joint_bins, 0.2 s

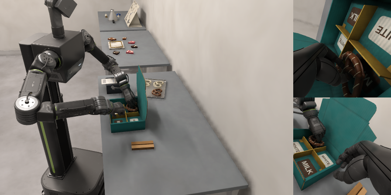R joints 54 74 -67 115 110 -41 -26, 443 -198 167, -9 32 -94, 60 77 21, 14, tips 13 26 105, 20 52 105, 6 52 105, -8 34 56, -18 33 50. L joints 25 34 -53 119 23 -65 -13, 453 62 49, 38 20 -90, -39 92 3, 5, tips 13 -26 105, 13 -51 105, 5 -37 57, -8 -35 51, -18 -34 46. Torso joints 798. Base. Camera 805 -1187 945, -17 82 -54, 97 22 3

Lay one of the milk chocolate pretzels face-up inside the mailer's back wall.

128 128 128 128 128 128 128 42 128 128 128 128 128 128 128 128 128 128 128 128 128 128 128 124 126 126 119 123 138 127 0 128 128 128 128 128 128 128 128 128 128 128 128 128 128 128 128 128 128 128
